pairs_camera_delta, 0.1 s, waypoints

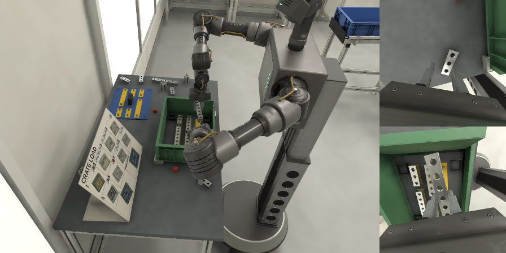R 47 -97 1494, -5 73 68, 99 -4 11, 25. L 63 237 1262, -5 73 68, 57 -54 62, 41. Base. Camera 1096, 5 -73 -68

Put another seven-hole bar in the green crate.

R: position x=+2 y=+71 z=+40 rotation rx=-0.3 ry=+4.4 rz=+4.1 grip=-25 | L: position x=+0 y=-5 z=+15 rotation rx=-0.2 ry=+2.4 rz=+2.3 | base forward=+0 left=+0 turn_left=+0.0
